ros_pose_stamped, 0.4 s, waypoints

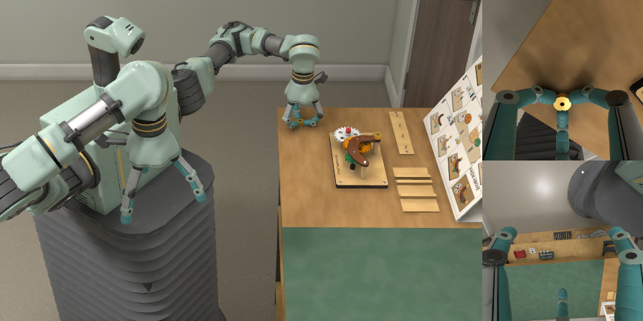R 333 -189 311, 0 0 -100, 0 100 0, 142, tips 0 -82 147, 71 41 147, -71 41 147. L 209 523 1, 0 -1 -100, 95 32 0, 21, tips 0 18 133, 16 -9 133, -16 -9 133. Base. Camera 1038 -871 1163, -47 63 -63, 81 59 -1
right_pose: {position: {x: 0.3328, y: -0.1890, z: 0.3111}, orientation: {x: 0.000, y: -1.000, z: 0.000, w: 0.001}}
right_gripper: {position: 0.1421}
right_thumb: {thumb_x: 0.0000, thumb_y: -0.0818, thumb_z: 0.1467}
right_index: {index_x: 0.0707, index_y: 0.0408, index_z: 0.1467}
right_middle: {middle_x: -0.0707, middle_y: 0.0408, middle_z: 0.1467}
left_pose: {position: {x: 0.2087, y: 0.5229, z: 0.0013}, orientation: {x: 0.581, y: 0.814, z: -0.003, w: 0.001}}
left_gripper: {position: 0.0211}
left_thumb: {thumb_x: 0.0000, thumb_y: 0.0183, thumb_z: 0.1330}
left_index: {index_x: 0.0162, index_y: -0.0094, index_z: 0.1330}
left_middle: {middle_x: -0.0161, middle_y: -0.0093, middle_z: 0.1326}
base: {forward: 0.0000, left: 0.0000, turn_left: 0.000}

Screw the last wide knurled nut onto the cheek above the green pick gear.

right_pose: {position: {x: 0.3330, y: -0.1887, z: 0.3112}, orientation: {x: 0.000, y: -1.000, z: 0.000, w: 0.001}}
left_pose: {position: {x: 0.2088, y: 0.5230, z: 0.0010}, orientation: {x: 0.581, y: 0.814, z: -0.003, w: 0.001}}
left_gripper: {position: 0.0048}
left_thumb: {thumb_x: 0.0000, thumb_y: 0.0146, thumb_z: 0.1300}
left_index: {index_x: 0.0102, index_y: -0.0054, index_z: 0.1290}
left_middle: {middle_x: -0.0109, middle_y: -0.0062, middle_z: 0.1287}
base: {forward: 0.0002, left: 0.0000, turn_left: 0.000}
